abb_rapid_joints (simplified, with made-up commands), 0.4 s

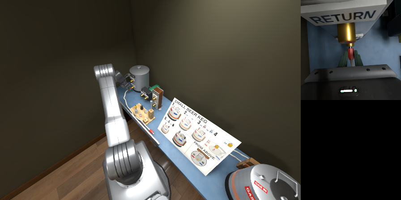R joints 9 75 45 -29 54 85, 770 -254 823, 9 -41 -91, -97 -22 0, 19. Torso joints 485. Base. Camera -96 -38 1528, 61 -34 -72, -48 -88 0
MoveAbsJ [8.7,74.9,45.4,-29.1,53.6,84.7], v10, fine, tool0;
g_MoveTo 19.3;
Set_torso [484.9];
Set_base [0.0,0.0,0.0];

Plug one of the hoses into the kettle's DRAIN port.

MoveAbsJ [9.3,75.6,44.8,-30.9,53.2,85.3], v30, fine, tool0;
g_MoveTo 0.0;
Set_base [0.0,-0.1,0.0];
